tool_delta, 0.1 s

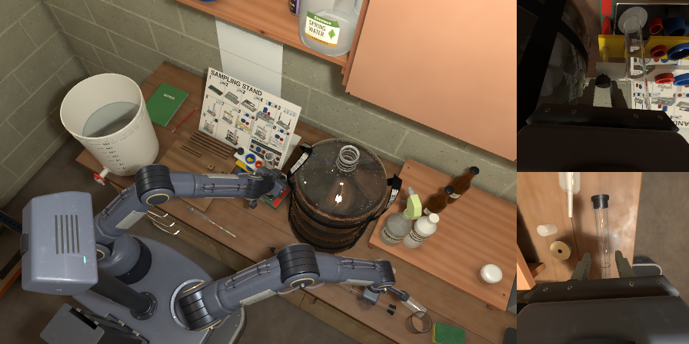R 348 1363 250, 8 100 -4, -46 0 -89, 45. L 57 1260 635, 47 73 50, -72 -1 69, 27. Base. Camera 1448, -2 89 46, 100 2 0

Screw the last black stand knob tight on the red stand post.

L501501501500500500473 B500500500
